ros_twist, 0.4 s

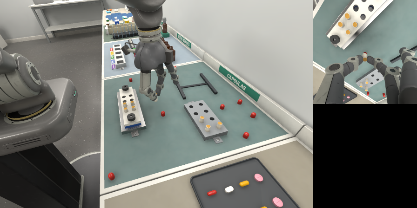R 458 -63 100, 1 -1 -100, 74 68 0, 7, tips 0 -16 176, 30 98 175, 0 14 178, -30 98 175. Base. Camera 361 -472 407, 18 74 -65, 96 -28 -6

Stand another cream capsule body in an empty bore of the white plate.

twist: {linear: {x: -0.197, y: 0.130, z: -0.001}, angular: {x: 0.00, y: 0.00, z: 0.00}}
gripper: {position: 0.000}
thumb: {thumb_x: 0.000, thumb_y: 0.000, thumb_z: 0.000}
index: {index_x: 0.000, index_y: 0.000, index_z: 0.000}
middle: {middle_x: 0.000, middle_y: 0.000, middle_z: 0.000}
ring: {ring_x: 0.000, ring_y: 0.000, ring_z: 0.000}
cmd_vel: {linear: {x: 0.000, y: 0.000}, angular: {z: 0.000}}
